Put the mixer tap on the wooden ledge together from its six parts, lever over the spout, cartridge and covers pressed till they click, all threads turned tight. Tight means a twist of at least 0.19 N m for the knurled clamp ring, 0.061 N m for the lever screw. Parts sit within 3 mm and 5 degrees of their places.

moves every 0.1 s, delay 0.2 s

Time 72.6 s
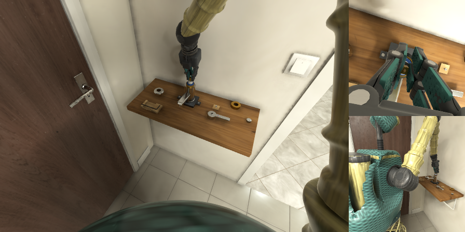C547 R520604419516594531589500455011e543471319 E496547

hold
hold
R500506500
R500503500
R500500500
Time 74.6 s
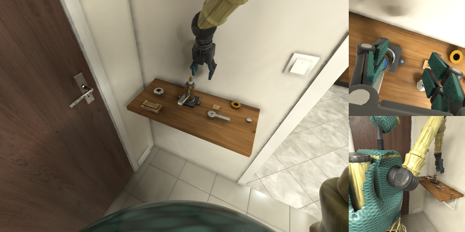C547 R535598415514595528590500455067e557467314 E496547

R550509487497500501500e540502493
R550514487497500501500e538505495
R547521488498500501500e533508499
R542528489498500501500e527511504
R534535491498500500500e519514511
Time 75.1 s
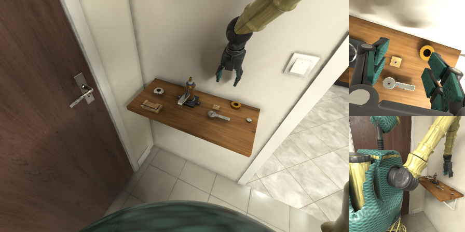C547 R560603408511597524589500455067e580468310 E496547

R526541493498500500500
R517541495
R508535497
R502526498
R500517499
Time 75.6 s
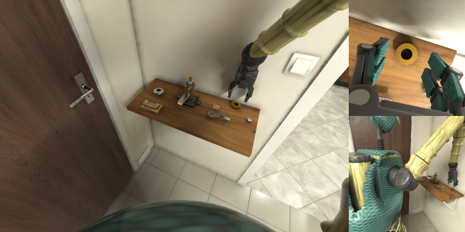C547 R578625404510597520590500456067e590476317 E496547

R500509500
hold
hold
hold
hold
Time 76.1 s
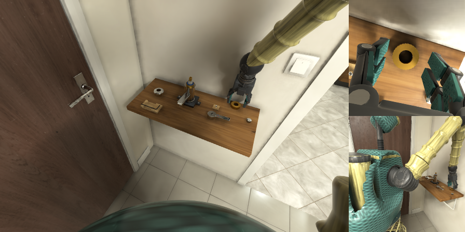C547 R579632404510597520590500455067e586479322 E496547

hold
R499499500
hold
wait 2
R500504500
R500509500
